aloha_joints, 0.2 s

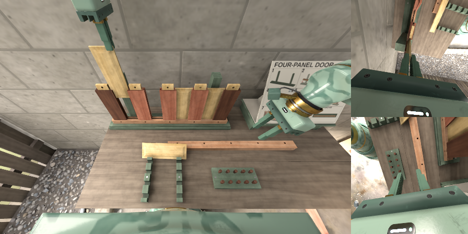R joints 78 80 -70 127 -110 97 -73, 363 -294 248, 0 29 -96, 100 0 0, 35. L joints 126 26 -105 63 -112 126 -99, 567 213 444, 0 3 -100, -100 0 0, 5. Torso joints 334. Base. Head 0 51. Camera 143 0 603, 62 0 -78, 0 -100 0
[2.207, 0.448, -1.838, 1.106, -1.950, 2.206, -1.721, 0.05, 1.358, 1.392, -1.224, 2.222, -1.918, 1.687, -1.275, 0.32, 0.334, 0.000, 0.000, 0.000, -0.001, 0.898]

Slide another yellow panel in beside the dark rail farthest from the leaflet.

[2.137, 0.492, -1.808, 1.197, -1.956, 2.123, -1.622, 0.00, 1.358, 1.393, -1.224, 2.223, -1.918, 1.687, -1.275, 0.32, 0.334, 0.000, 0.000, 0.000, -0.004, 0.896]
